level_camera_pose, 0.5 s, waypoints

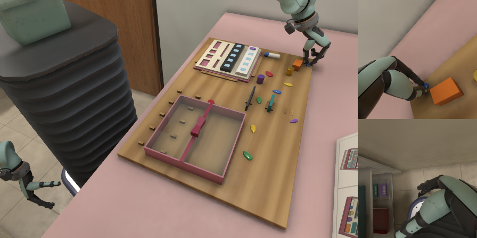R -427 704 312, 88 47 -3, -44 80 -41, 81, tips 13 -10 103, 18 89 104, 3 90 105. L 415 426 632, 0 100 0, -92 0 39, 0, tips 13 -32 104, 13 -48 106, 6 -36 63. Base. Camera 1255, -2 74 67, 100 2 0
R393676328588547497456580459081t500500500i500500500m500500500 L604607408500600500408500539000t500500500i500500500m500500500 B500500500

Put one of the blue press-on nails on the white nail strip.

L600607412500600500416500554000t499501500i500501499m500500499
